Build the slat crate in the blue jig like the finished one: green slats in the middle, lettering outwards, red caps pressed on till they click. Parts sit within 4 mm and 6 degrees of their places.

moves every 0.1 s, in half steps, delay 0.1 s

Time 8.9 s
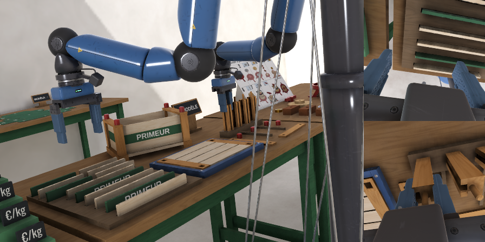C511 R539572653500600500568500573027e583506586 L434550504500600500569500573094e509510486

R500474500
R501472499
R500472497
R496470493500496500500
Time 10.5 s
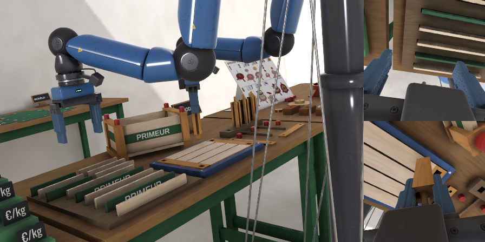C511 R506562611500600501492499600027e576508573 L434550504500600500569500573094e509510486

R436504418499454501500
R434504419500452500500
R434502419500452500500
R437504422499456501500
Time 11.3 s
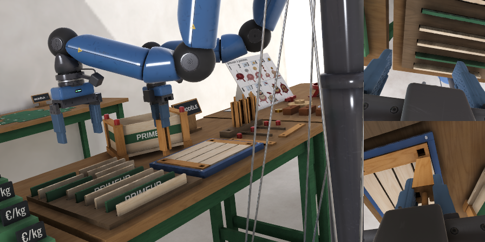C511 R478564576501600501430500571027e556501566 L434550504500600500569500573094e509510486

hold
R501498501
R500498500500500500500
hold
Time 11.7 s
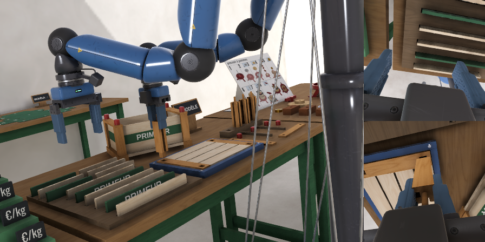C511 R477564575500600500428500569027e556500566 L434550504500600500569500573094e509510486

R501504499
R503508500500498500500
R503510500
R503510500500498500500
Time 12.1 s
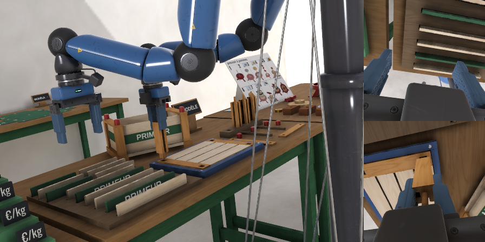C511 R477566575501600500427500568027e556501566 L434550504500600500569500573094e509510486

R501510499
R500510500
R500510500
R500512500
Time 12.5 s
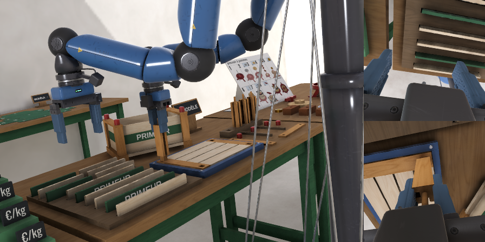C511 R477568575501600500426500568027e556500566 L434550504500600500569500573094e509510486

R500512500
R500510500
R500508500
R500510500
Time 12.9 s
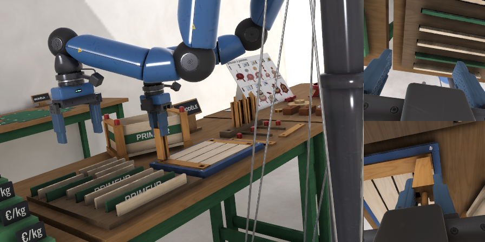C511 R477571575501600500426500568027e556500566 L434550504500600500569500573094e509510486

R500508500
R501504499
hold
hold
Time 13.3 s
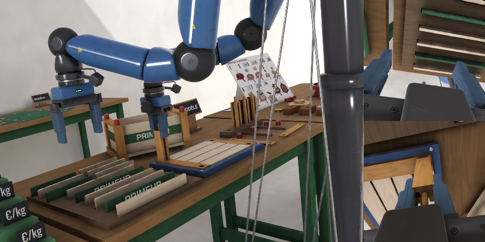C511 R477572575501600500427500568027e555500566 L434550504500600500569500573094e509510486

R500502500500500500519
hold
hold
hold
hold
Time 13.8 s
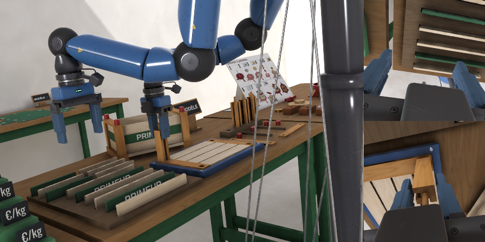C511 R477572575501600500427500568046e555500566 L434550504500600500569500573094e509510486

hold
R501492499
R501470499
R503446503
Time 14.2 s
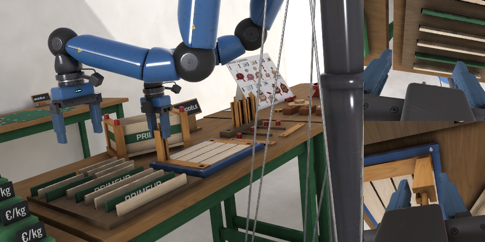C511 R478571575501600500427500568046e556500566 L434550504500600500569500573094e509510486

R505424509
R518422522
R543452551
R562484577
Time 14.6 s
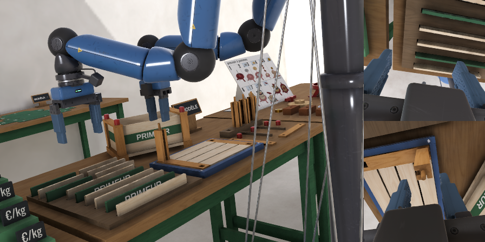C511 R480556579500600501426500568046e561503567 L434550504500600500569500573094e509510486

R570498585
R569500584
R569500584500500500500
R569500584
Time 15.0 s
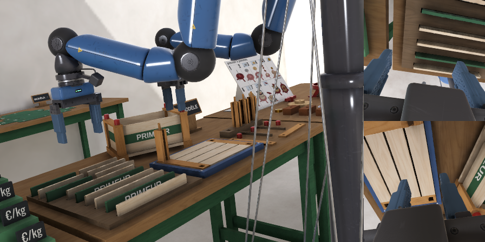C511 R495555597500600500426500568046e572507571 L434550504500600500569500573094e509510486

R567502582
R567502582
R569500584
R569502584
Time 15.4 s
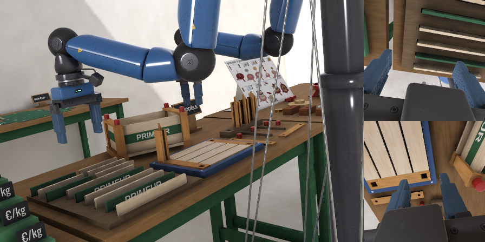C511 R511555616500600500426500568046e579508575 L434550504500600500569500573094e509510486

R569504584
R567504582
R567502582
R566502584
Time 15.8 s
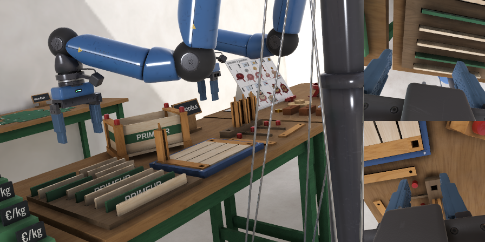C511 R526556635500600500426500568046e582508579 L434550504500600500569500573094e509510486

R567504585
R567504582
R565504579
R556504571
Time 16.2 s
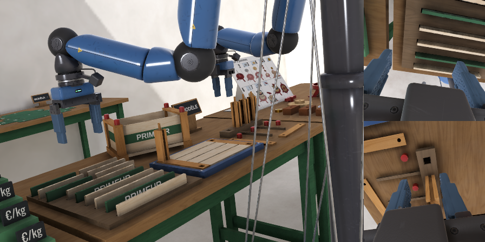C511 R541557653500600500426500568046e584506587 L434550504500600500569500573094e509510486

R541502552
R527500532
R512498516
R503500503
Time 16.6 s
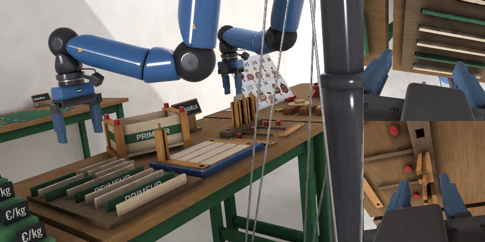C511 R549557663500600500426500568046e584505592 L434550504500600500569500573094e509510486

hold
hold
R499520499
R500542500500502500495
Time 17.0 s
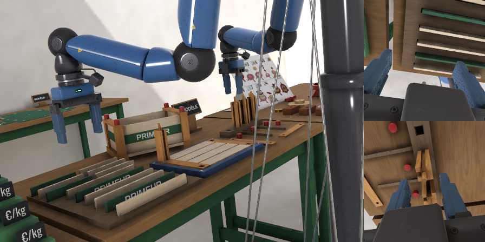C511 R549558664500600500426500568046e584505592 L434550504500600500569500573094e509510486

R501548499
R501544499
R500540500
R500532500
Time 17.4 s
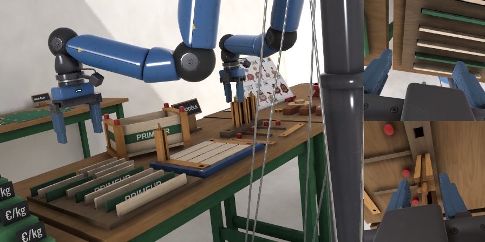C511 R550568663500600500427500568041e584505592 L434550504500600500569500573094e509510486

R500516500
hold
hold
R501500499500500500460
hold
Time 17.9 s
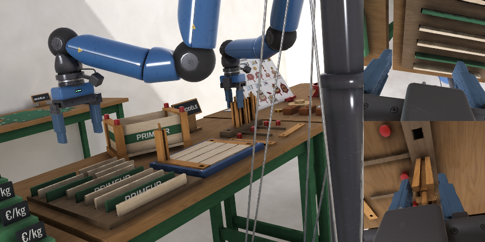C511 R550571664500600500427500568041e584505592 L434550504500600500569500573094e509510486

hold
hold
hold
hold
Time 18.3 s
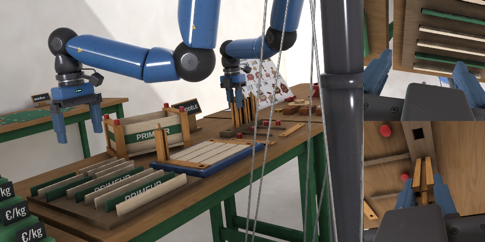C511 R550572664500600500427500568027e584505592 L434550504500600500569500573094e509510486

hold
hold
R500486500
R500474500
R500472500
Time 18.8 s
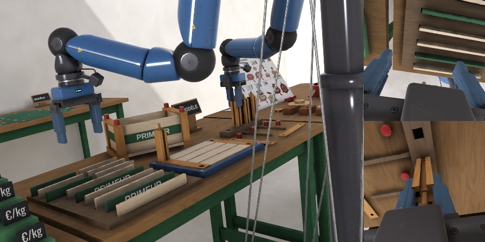C511 R550570664500600500427500568027e584505592 L434550504500600500569500573094e509510486

R500472497
R497472491500506500500
R492476480500516500500
R484484457500534500500
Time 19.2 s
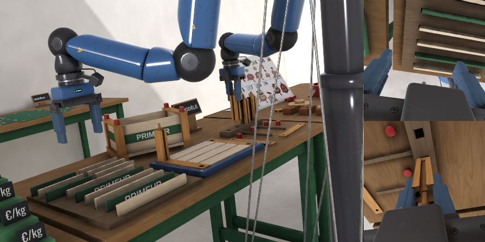C511 R549564662500600500430500571027e585505591 L434550504500600500569500573094e509510486

R475494433500550500500
R471500420500560500500
R471500417500564500500
R471500417499564501500
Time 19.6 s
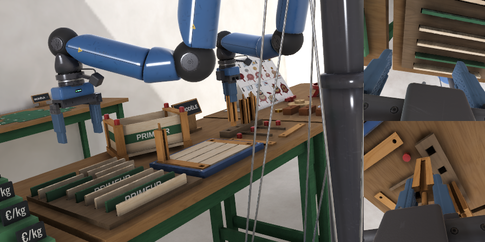C511 R543562645501600501469499595027e587509578 L434550504500600500569500573094e509510486

R471500417499564501500
R470500416499566501500
R468500417499566501500
R469500419499566501500
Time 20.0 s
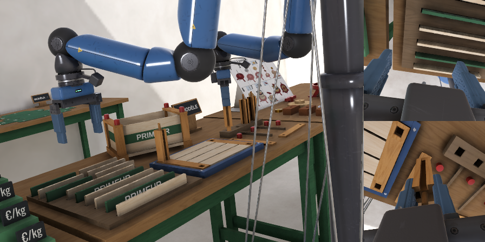C511 R536562626500600501518499598027e591511569 L434550504500600500569500573094e509510486

R471500417500566500500
R470500416500564500500
R470502416499564501500
R471502417499566501500
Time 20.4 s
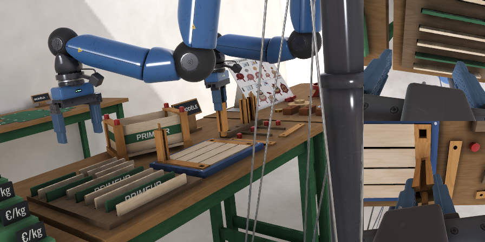C511 R529563607500600501563499578027e596511563 L434550504500600500569500573094e509510486

R469502419499566501500
R469502419499566501500
R468502417499566501500
R468502417499566501500
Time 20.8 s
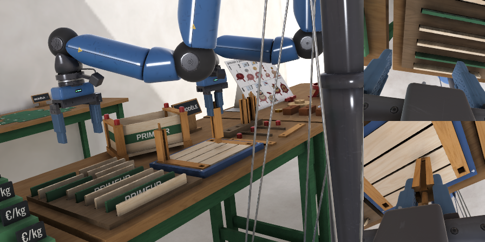C511 R523563591500600501590499543027e597511562 L434550504500600500569500573094e509510486

R468504417499566501500
R468502417499564501500
R468502417499564501500
R468504417499566501500
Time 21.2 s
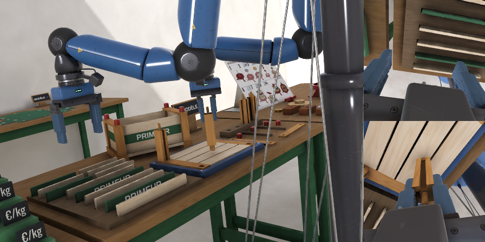C511 R516564570500600501599500488027e595511561 L434550504500600500569500573094e509510486

R468504417499566501500
R468502420499562501500
R472502427499558501500
R477500444499546501500
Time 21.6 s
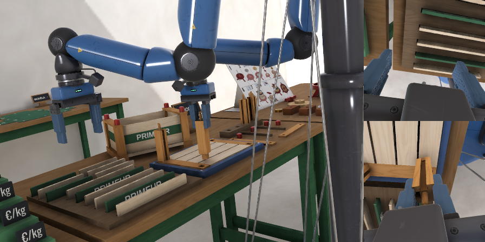C511 R509565553500600501582501443027e589511560 L434550504500600500569500573094e509510486

R485500461499530501500
R492500480499514501500
R499500496499504499500
hold
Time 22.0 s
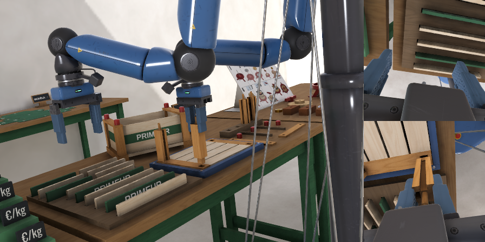C511 R507565547500600500574500432027e586511559 L434550504500600500569500573094e509510486

R500498500500500500500
R500500500
R500504500
R500508500
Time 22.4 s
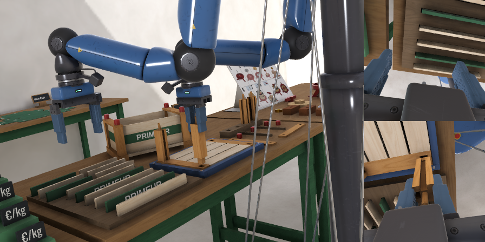C511 R507565547500600500574500432027e586511559 L434550504500600500569500573094e509510486

R500510500
R500512500
R501510501
R501510501
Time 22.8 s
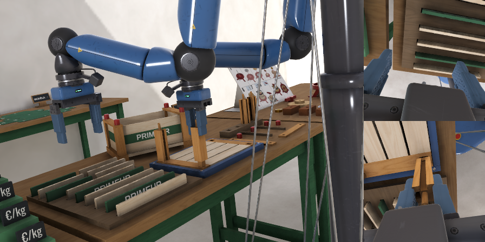C511 R507568548500600500574500432027e586511559 L434550504500600500569500573094e509510486

R500510500
R500510500
R500510500
R500510500
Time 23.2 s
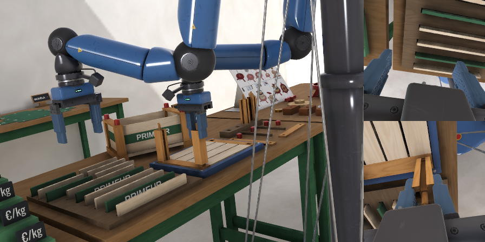C511 R507570548500600500574500432027e587511559 L434550504500600500569500573094e509510486

R500510500
R500510500
hold
hold
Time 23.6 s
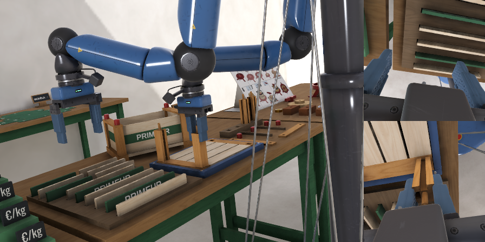C511 R507572548500600500574500432027e586511559 L434550504500600500569500573094e509510486

R500500500
hold
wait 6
R500500500500500500519
hold
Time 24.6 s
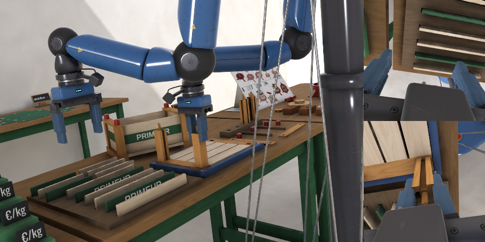C511 R507572548500600500574500432027e586511559 L434550504500600500569500573094e509510486

hold
hold
hold
hold
R500494500
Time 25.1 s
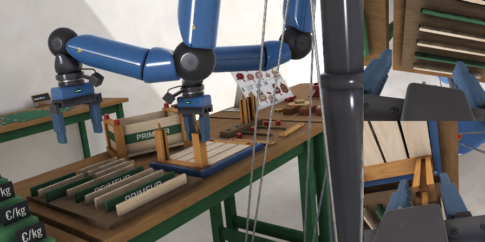C511 R507572548500600500574500432046e586511559 L434550504500600500569500573094e509510486

R500474500
R501452501
R504428507
R511422523
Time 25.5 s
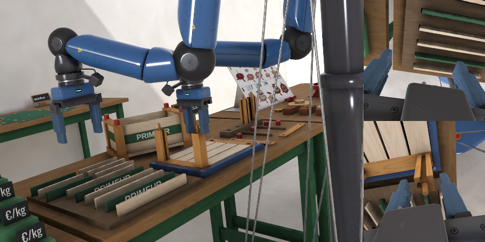C511 R508562548500600500574500432046e587511559 L434550504500600500569500573094e509510486

R524450557
R536482587
R543496600
R544500602
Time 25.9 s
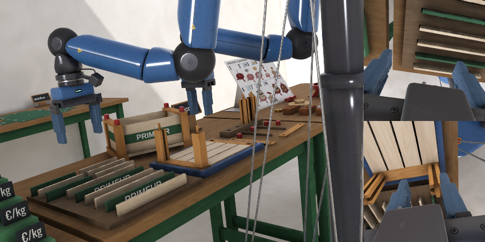C511 R514555565499600500574500432046e593511561 L434550504500600500569500573094e509510486

R543502600
R541502599
R541502599
R541500601
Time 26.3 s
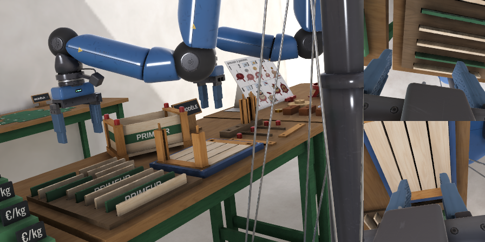C511 R524555587499600499574500432046e598511561 L434550504500600500569500573094e509510486

R541500601
R541502601
R543504603
R541502601
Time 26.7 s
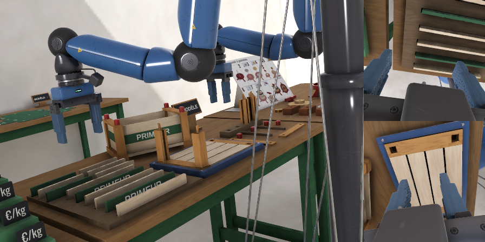C511 R533555609499600499574500432046e596511563 L434550504500600500569500573094e509510486

R541502601
R541504601
R543504600
R541504601
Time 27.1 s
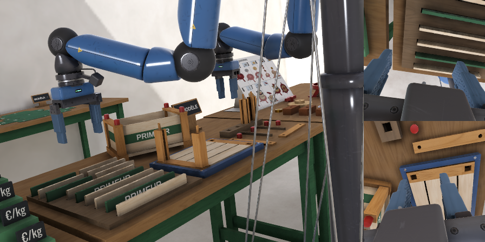C511 R542555631499600499574500432046e592511570 L434550504500600500569500573094e509510486

R541504601
R543504603
R541504601
R541504599
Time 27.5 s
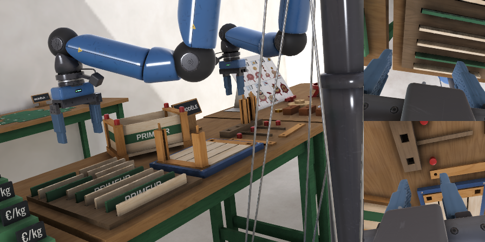C511 R550556651499600499574500432046e588509580 L434550504500600500569500573094e509510486

R540504594
R536502587
R528502567
R519500543
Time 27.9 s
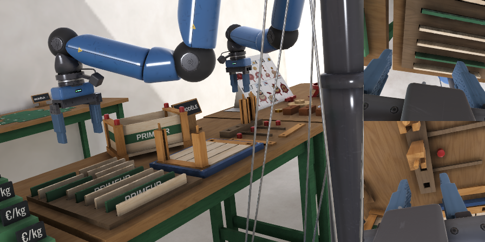C511 R558557671499600500574500432046e586504595 L434550504500600500569500573094e509510486

R508500520
hold
hold
hold
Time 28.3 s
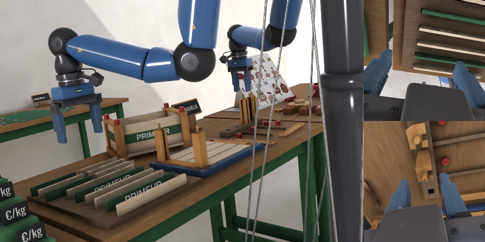C511 R560557675500600500574500432046e586502599 L434550504500600500569500573094e509510486

R500520500
R500542500500502500495
R500548500
R500544500
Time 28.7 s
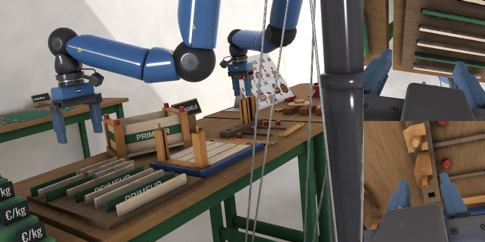C511 R560565675500600500573500432046e586502599 L434550504500600500569500573094e509510486

R500538500
R501530499
R501516499
hold
